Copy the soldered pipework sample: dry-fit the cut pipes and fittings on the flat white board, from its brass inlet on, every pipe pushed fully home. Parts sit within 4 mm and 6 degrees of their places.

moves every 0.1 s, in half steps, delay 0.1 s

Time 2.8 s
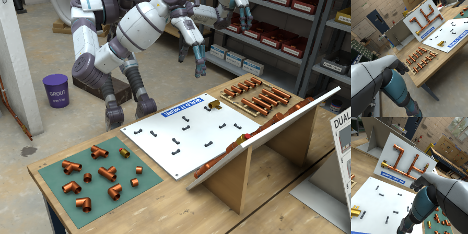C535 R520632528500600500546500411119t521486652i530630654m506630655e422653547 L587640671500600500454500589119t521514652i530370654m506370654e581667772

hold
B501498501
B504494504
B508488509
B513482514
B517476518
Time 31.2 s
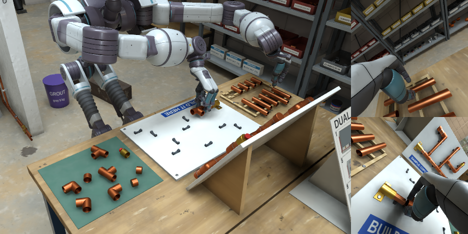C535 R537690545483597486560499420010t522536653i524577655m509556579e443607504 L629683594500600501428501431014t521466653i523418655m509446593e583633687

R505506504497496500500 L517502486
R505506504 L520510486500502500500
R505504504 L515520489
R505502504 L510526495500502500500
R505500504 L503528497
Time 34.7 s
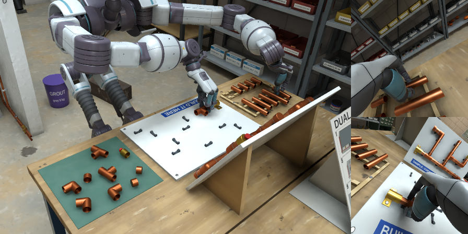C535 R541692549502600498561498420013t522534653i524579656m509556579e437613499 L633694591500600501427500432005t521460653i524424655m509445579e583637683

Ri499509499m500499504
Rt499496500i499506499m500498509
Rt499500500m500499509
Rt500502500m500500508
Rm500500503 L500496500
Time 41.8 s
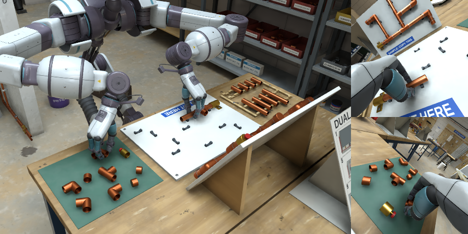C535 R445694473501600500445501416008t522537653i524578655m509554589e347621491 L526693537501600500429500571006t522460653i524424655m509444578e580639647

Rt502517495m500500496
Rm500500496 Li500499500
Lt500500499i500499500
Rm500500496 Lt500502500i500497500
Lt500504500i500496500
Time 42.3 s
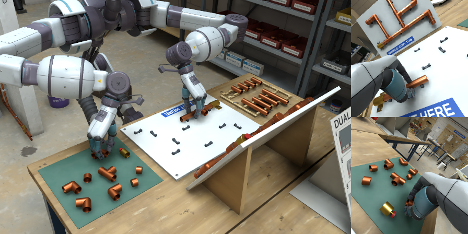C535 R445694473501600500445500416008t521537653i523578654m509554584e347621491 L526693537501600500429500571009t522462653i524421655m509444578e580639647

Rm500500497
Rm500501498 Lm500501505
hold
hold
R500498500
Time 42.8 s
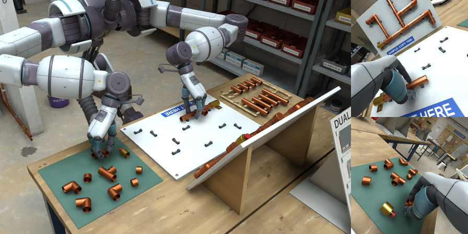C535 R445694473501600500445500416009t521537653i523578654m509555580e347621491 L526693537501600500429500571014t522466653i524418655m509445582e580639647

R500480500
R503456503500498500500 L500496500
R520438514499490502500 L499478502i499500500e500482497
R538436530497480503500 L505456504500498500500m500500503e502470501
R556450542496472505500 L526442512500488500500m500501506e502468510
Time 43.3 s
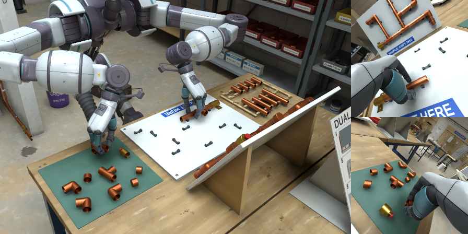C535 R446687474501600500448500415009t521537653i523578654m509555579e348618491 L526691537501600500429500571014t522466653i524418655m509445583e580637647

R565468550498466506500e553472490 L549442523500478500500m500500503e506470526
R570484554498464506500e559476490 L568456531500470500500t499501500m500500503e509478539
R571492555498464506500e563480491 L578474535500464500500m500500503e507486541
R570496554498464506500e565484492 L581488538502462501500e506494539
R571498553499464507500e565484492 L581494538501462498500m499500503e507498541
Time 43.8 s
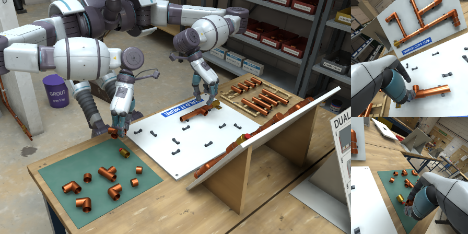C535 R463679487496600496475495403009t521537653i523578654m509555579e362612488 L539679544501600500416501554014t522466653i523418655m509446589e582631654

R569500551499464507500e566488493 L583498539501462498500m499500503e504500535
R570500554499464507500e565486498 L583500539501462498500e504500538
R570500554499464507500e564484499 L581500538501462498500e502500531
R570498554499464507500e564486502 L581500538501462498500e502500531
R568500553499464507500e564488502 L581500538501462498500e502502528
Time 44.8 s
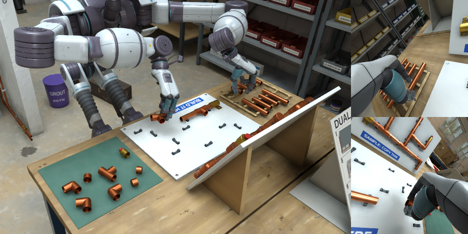C535 R499679515485598488541495409009t521537653i523578654m509555579e398604489 L582679564499600500401499487014t521466653i523418655m508446593e583627673

R557528541502472507500e555512510 L582500536501464498500e497472513
R542540531503478505500e543518505 L581502538501464498500e498474512
R521544518503488503500e526520501 L581500538500462497500e498472509
R506536505 L578504538498462499500e498476506
R498522499 L575508535500464500500e499488502
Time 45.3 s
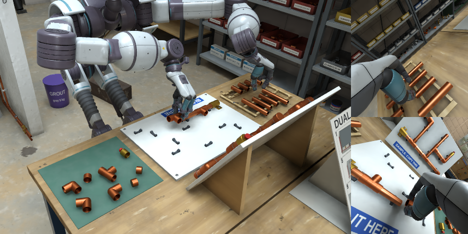C535 R512687525482597486561500421009t521537653i523578654m509555579e412607491 L604679574500600500411500454014t521466653i523418655m508446593e583620676

R498508499 L568510531501468498500e500498497
L555516525501476498500
L537520518501484498500
L518514510501492498500
hold
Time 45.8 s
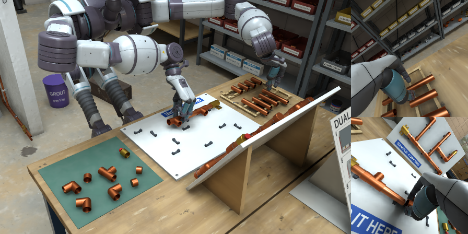C535 R512690524482597486561500421009t521537653i523578654m509555579e412608491 L621683582500600501426500432014t521466653i523418655m508446593e583620676

L500498500
hold
L503500500
R502504504496500502500 L514502496
R503508508492502503500 L524506494
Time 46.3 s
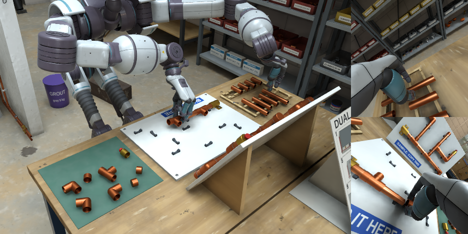C535 R512690524483597486561500421009t521537653i523578654m509555579e412608491 L621683582500600501426501432014t521466653i523418655m508446593e583620676

R503508508 L521518494
R505504507 L514528496
R505502504 L507534498
R503500503 L501534498
R503500503 L499532502e500508503
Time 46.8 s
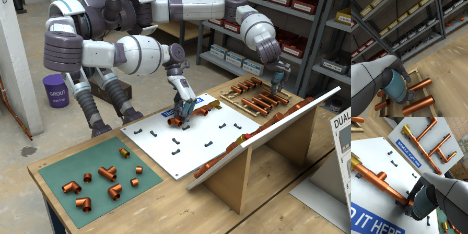C535 R513691526481597483560498420009t521537653i523578654m509555579e417609492 L625689580500600501426501432014t521466653i523418655m508446593e583624674

R503502503 L499528502e500502500
L502516501e500502500
R502502501 L500506500
R502502504503500497500
R503500505505500494500
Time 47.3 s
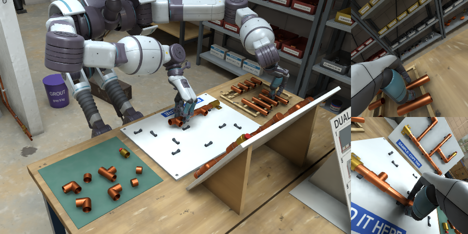C535 R514692526481597483560498420009t521537653i523578654m509555579e417609492 L625694580500600501426501432014t521466653i523418655m508446593e583624674

R502498501505500494500
hold
R500500500
hold
hold
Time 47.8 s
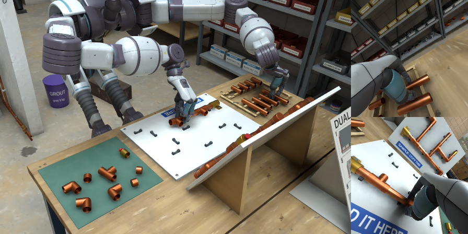C535 R514692527484598486560498420009t521537653i523578654m509555579e415610491 L625693580500600501426501432014t521466653i523418655m508446593e583624674

hold
hold
R500500500
hold
R500500500501500498500 Lt500498500i500503500
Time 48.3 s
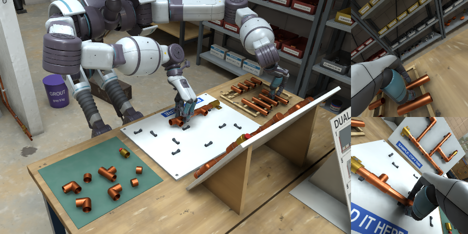C535 R514692527484598486560498420009t521537653i523578654m509555579e416610491 L625694580500600501426501432014t521466653i523418655m508446593e583624674

R502500501505500491500 L500502500t500495500i500506500
R500500503511502483500
R500500503514500480500 Lt500496500i501506500
R503500503514500480500e456520486 Lt500501500i501506500
R505500504513500485500 Lt500497499i501506498m500500499
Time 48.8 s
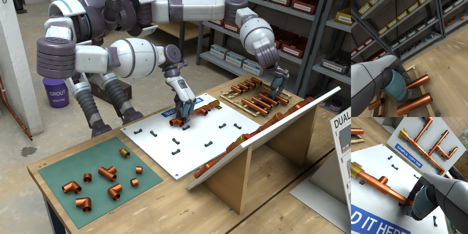C535 R515692528494599492560498420009t521537653i523578654m509555579e410614489 L625694580500600501426501432008t521462653i523423655m508446593e583624674

R505502504509500489500 Lt501489497i502511496m500500497
R503500503 Lt502482495i503516494m501501496
R503500503 Lt502482495m501500496
Lt502482495m500500496
Li502516495m500500496
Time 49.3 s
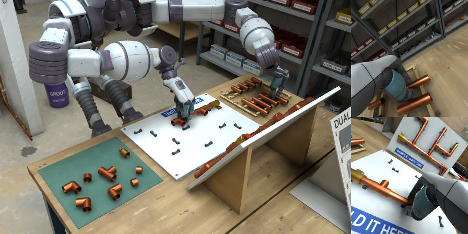C535 R516692529502600499559498420009t521537653i523578654m509555579e405616488 L625694580500600501426501432005t521462653i525426655m509446589e583624674

Lm500500496
Lm500500496
Rt503512497i502489497
Rt501503499i501497499 Lm500500496
Rt500499500i500501500
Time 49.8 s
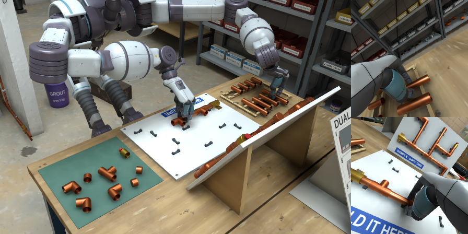C535 R516692529502600499559498420009t521537653i523578655m509555579e405616488 L625694580500600501426501432005t521461653i524425655m509446583e583624674

hold
Rt500499500 Lm500499498
Rt500499500i500501500
Rt500497500i499503500
Rt501493500i499507500m500499504
Rt500495500m500499508
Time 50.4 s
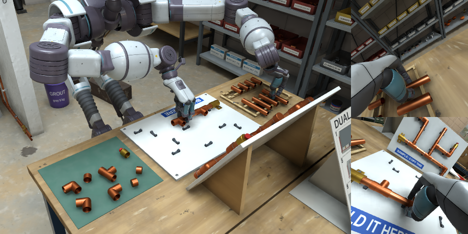C535 R517692529502600499559498420013t521534653i523581655m509555579e405616488 L625694580500600501426501432006t521461653i524425655m509445579e583624674

Rt500497500m500498509
Ri500501500m500500508
Rm500500503
Rm500500503 L500494500
Rm500501503 L500474500
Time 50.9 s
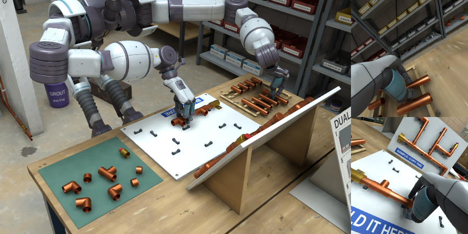C535 R517692529502600499559498420020t521529653i522587655m509554590e405616488 L625694580500600501426501432006t521461653i524425655m509445579e583624674

R500494500 L494454498
R500474500 L472440487500508500500t503483495m500499500
R497454495500502500500e489472501 L448438471499518502500e497470500
R483444470500514500500e473466501 L426450458499524502500e498474493
R469446444501526498500e460470497 L411470450499528502500e499484483
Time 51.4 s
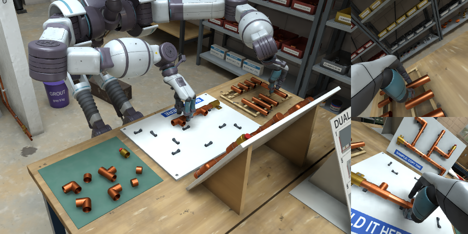C535 R517687529502600499559498419021t521529653i522587655m509555593e404614488 L620682578500600500422500437006t521461653i524425655m509444579e583620674

R459462425501532498500e450484497 L404488447497532503500e499490483
R454480416502536501500e453494497 L405494445497532503500e498490477
R453492413502538501500e457500498 L405498445497532503500e498492472
R453496413500538500500e459502496 L404500447497532503500e499498467
R453500413499538502500e463502497 L404500447497532503500e499498470
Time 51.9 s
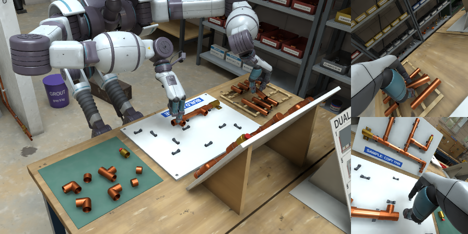C535 R506679510502600500534499406021t521529653i522587655m509555593e392610487 L595678564499600499408498461006t522461653i524425655m509444579e582617669

R452500414500538503500e467506498 L404500447497532503500e497496463
R452500414500538503500e467506498 L405500448497532503500e495494459
R453500413499538502500e470506498 L404500447496532505500e495496459
R453500413500540500500e473506501 L404498447495532503500e492496454
R454502416500540500500e473504501 L405498448496532502500e490494450
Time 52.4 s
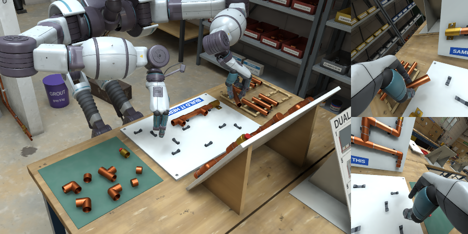C535 R493678487502600500499500400021t521529653i522587655m509555593e382611487 L570678550497600497401496490006t522461653i524425655m509444579e581616658

R454502416499538502500e479502500 L405500448496532502500t504483495e490496450
R453500413499538502500e484506500 L404500447496532502500e489500446
R455500414499538502500e486504501 L406500446496532502500e486498443
R452502414499538502500 L404500447495532503500e486500446
R452500414499538502500 L405500448495532503500e483502443
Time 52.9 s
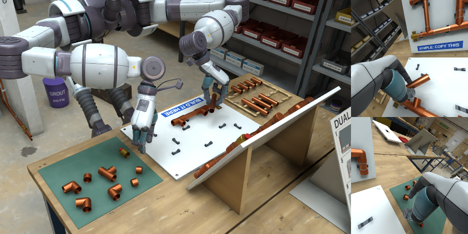C535 R481678464502600500464501407021t521529653i522587655m509555593e376613487 L544678536495600496402496519006t523461653i524425655m509444579e578614644

R454500416499538502500 L405500448496532502500e481498442
R455502414500538500500 L406500446494532500500e478500439
R455506414500536500500 L405500448494532500500e478502442
R457508418499534502500 L404500447493532502500e474506438
R462512431499532502500 L404500447493530502500e474504441
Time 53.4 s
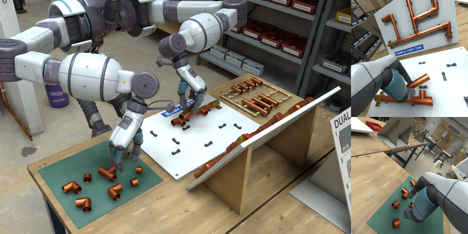C535 R468679441502600501434502425021t521529653i522587655m509555593e374615486 L518679522493600494412496547006t523461653i524425655m509444579e573614628

R470522448499524502500 L407506449494530500500e469510437
R481520463497516500500 L411512450494530500500e470508443
R490518484 L424530459496526502500e476518454
L445536469496518502500
R502500501 L473540485496510502500
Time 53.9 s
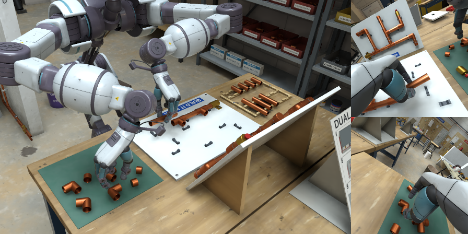C535 R462683429501600500421501439021t521529653i522587655m509555593e376617486 L494682509491599492428498569006t523461653i524425655m509444579e565616612

L494536495
L503522500
hold
hold
R498500499 L502500501
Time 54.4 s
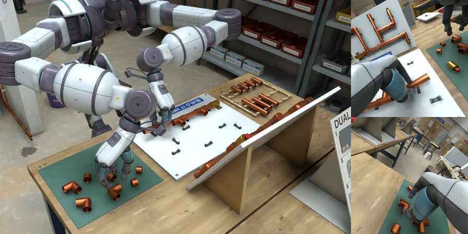C535 R462683429501600500421501439021t521529653i522587655m509555593e376617486 L491689507490599491431499572006t523461653i524425655m509444579e564621609

R499502486500502500500 L503508505500506500500
R500506476502504501500 L505514510498510499500
R501518477 L505512510498508499500
R502530486 L505508507
R498536493 L505502504
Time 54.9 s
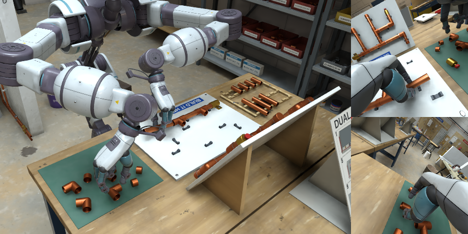C535 R462685425501600501420501440021t521529653i522587655m509555593e379618486 L491691509490599491434500575006t523461653i524425655m509444579e566623611

R498536499 L506500502
R500534500 Le500490503
R500528500 L502496501t501484495
R500516500 L502494501
L503496503501500498500
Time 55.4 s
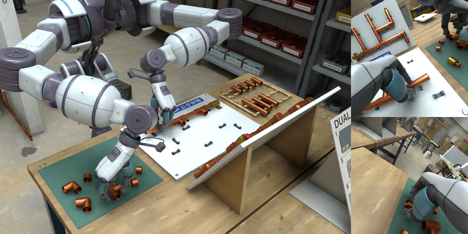C535 R462694424500600501420501440021t521529653i522587655m509555593e379622485 L492691509490599491435500576006t523461653i524425655m509444579e566622613

L503500503504500495500
L503504503505500494500
L502504501504500495500
L500502500503500497500
hold
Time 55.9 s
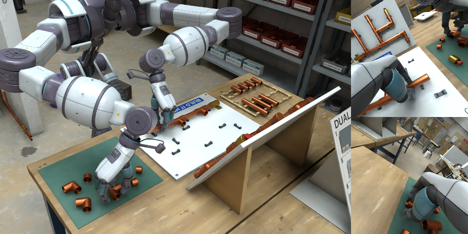C535 R461695424501600500420501440021t521529653i522587655m509555593e379623485 L493691510493600494435500576006t522461653i524425655m509444579e565621612

hold
Ri500498500 L502502501504500495500
Rt500504500i500495500 L503506500506498492500
L504508501508498491500
Ri500495500 L505506504508500491500
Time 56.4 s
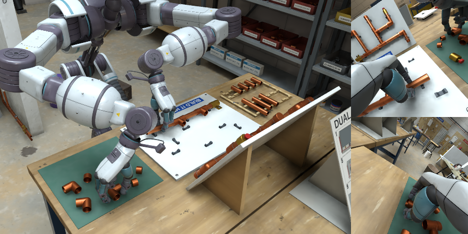C535 R461695424501600500420501440019t521530653i523585655m509555593e379623485 L494692510496600496434500575006t522461653i524425655m509444579e564620609

Rt500503500i501495500 L506504505
Rt500503500i501495500 L505502507503500497500
Rt500503500i501495500
Rt500499500i500499500 L503500503501500498500
Rt501505499i501494498m500500498
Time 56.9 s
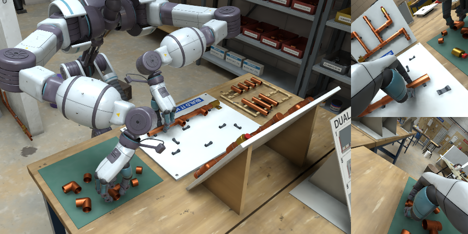C535 R461695424501600500420501440012t521534653i524578655m509555593e379623485 L495693511501600500434500575006t522461653i524425655m509444579e563619608

Rt501512497i502488496m500499496
Rt502517496i503484495
Ri502485495m500500496
R500496500t502517496i502484495m500500496 Lt501488497i501513496
R500476500m500500496 Lt500496499i500504499
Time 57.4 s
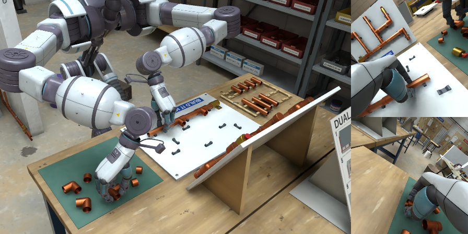C535 R461695424501600500420501440009t521536653i524576654m509554589e379623485 L495693511501600501434500575006t523461653i524425655m509444579e563619608

R502454504m500500496 Lt500501500i500499500
R506440521499490502500m500500496e486466504
R510440538497476503500 Li500499500
R514452551496468505500m500500496 Lt500501500
R513470559499464504500 L500496500t500503500i500497500
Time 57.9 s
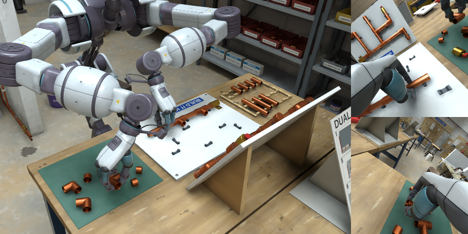C535 R463684428500600499425499434009t521536653i524577654m509554583e376617486 L495693512501600501434500575009t523463653i524423655m509444579e563619608

R516484561499464504500 L498478499t500505500i500496500e499480502
R516490561499464504500m500502498 L503456503500502500500t500503500e501470508
R516492561499462507500 L520440520500510500500t499501500i499497500m500501506e522468542
R515494563500462506500 L544440540500522500500t499499500m500500507e542470580
R516496564500464506500 L566456559500530500500m500500507e557478615
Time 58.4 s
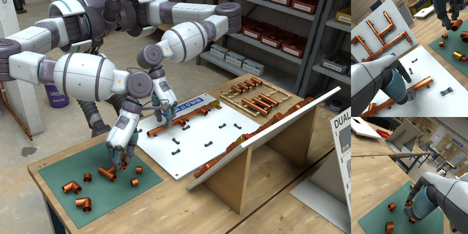C535 R466679444496600496452494413010t521536653i524577654m509556579e369614487 L497685513502600501436500577015t523467653i524419655m509445580e565614612

R515498563500464506500e483490504 L576474568499536502500m500500503e560496636
R518500560500462506500e486488504 L578488572500538503500m500500503e559510647
R517500560500464506500e489490504 L580494573500538503500m500500503e546516647
R516502561502464507500 L580498573502538501500e535518643
R515500560502464507500 L581500572502538501500m500500503e527518644
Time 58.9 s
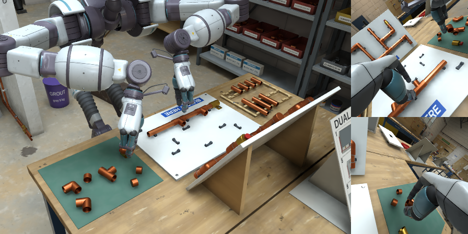C535 R471678460492599493484491402010t521536653i524577654m509556578e365612488 L516678530502600500463500593015t522466653i523417655m509445588e579613646

R515500560502464507500 L581500572500538503500e517520641
R513500561502464507500 L581500572500538503500m500500502e508520633
R516500561503462508500 L581500572499538502500m500500502e500522623
R516504561503462508500 L581502572500538500500m500501502e495524614
R516506561503464508500 L581504572502536501500e491522606
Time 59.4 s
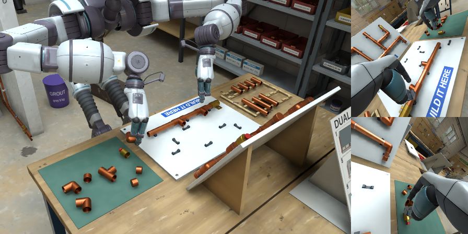C535 R474678476487599490519492402010t521536653i524577654m509556578e363610488 L537678549501600500498500600015t522466653i523417655m509445592e582618681

R516506561503464508500 L582500570502536501500e487522592
R515512560503464508500 L582502570502538501500e486524578
R516514558503464508500 L582502570502538501500e485520566
R512528550505470507500 L581502572502538501500e486516554
R510540540503476505500 L581502572503538503500e488514542
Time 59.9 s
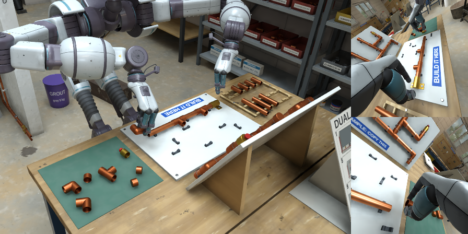C535 R478681492483598487550497414010t521536653i524577654m509556578e365610488 L558678567501600499532500595014t522466653i523417655m509446593e579624705

R505544522503486503500 L582504570502538501500e489514538
R502538507 L579506570502538501500e491512529
R500522500 L575510566503536500500e495510515
L567512560503532500500e498506506
R500500500 L552518547504524501500
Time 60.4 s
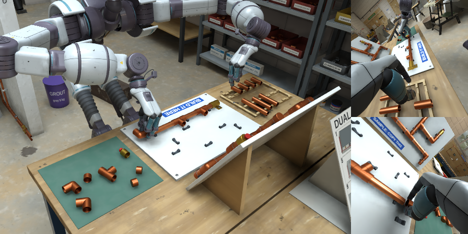C535 R480690498482597486560500420010t521536653i524577654m509556578e367613487 L578679586501600498562501579014t522466653i523417655m509446593e576627715

L535522533504518501500
L518518516
hold
L501502498
hold
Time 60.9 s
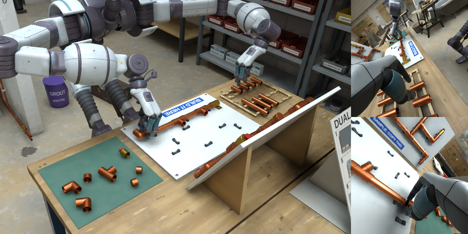C535 R480690498482598487560500420010t521536653i524577654m509556578e367613487 L587683593500600500572500569014t522466653i523417655m509446593e576629716

L499502502
R502504501500502500500 L487502502500502500500
R505508504 L476506503498504499500
R505506504500502500500 L478518505
R505504504 L486530504
